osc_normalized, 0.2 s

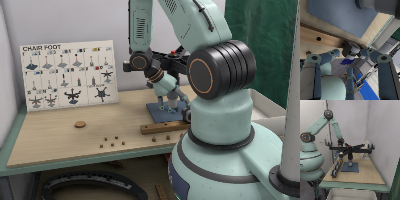R -56 -378 115, -60 2 -80, -80 2 60, 60, tips 0 -38 147, 33 19 147, -33 19 147. Base. Camera 294 576 581, -21 -89 -40, -97 24 -2

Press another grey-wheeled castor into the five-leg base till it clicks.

[-0.004, -0.004, -0.009, -0.006, 0.004, -0.007, 0.15, 0.000, 0.000, 0.000, 0.000, 0.000, 0.000, 0.000, 0.000, 0.000, 0.000, 0.000, 0.000]
